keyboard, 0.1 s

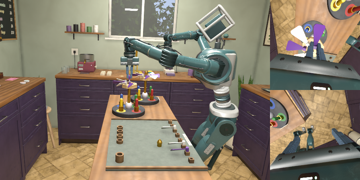R 270 228 1863, 0 100 0, 24 0 97, 110. L -24 260 1385, 2 100 1, 100 -2 8, 12. Base. Camera 1368, 1 24 97, 100 -4 0

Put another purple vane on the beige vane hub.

L> f7 x12
